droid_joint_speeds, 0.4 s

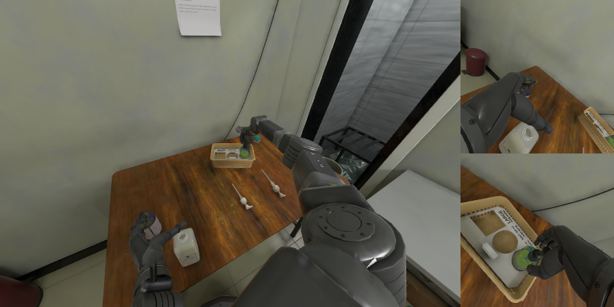R joints 62 56 -55 38 72 -47 0, 566 -640 125, -1 1 -100, 93 -38 -2, 49, tips 15 15 124, 21 79 126, 4 79 125, -13 79 122, -27 81 110. L joints 9 6 -61 132 -41 -79 116, 357 -68 236, 56 -71 -42, -78 -62 0, 96, tips 15 12 123, 22 -106 124, 4 -106 126, -13 -107 121, -28 -102 104. Torso joints 320. Base. Head -42 38. Camera 66 -61 673, 57 -52 -63, -67 -74 1

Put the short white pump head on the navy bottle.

[0.01, 0.00, 0.00, 0.01, -0.01, -0.01, 0.01, 0.49, 0.000, 0.000, 0.000, 0.000, 0.000, 0.000, 0.000, 0.000, 0.000, 0.000, 0.000, 0.000, 0.000, 0.000, 0.000, 0.00, 0.00, 0.00, 0.00, 0.00, 0.00, 0.00, 0.00, 0.000, 0.000, 0.000, 0.000, 0.000, 0.000, 0.000, 0.000, 0.000, 0.000, 0.000, 0.000, 0.000, 0.000, 0.000, 0.000, 0.000, 0.000, 0.000, 0.00, 0.00]
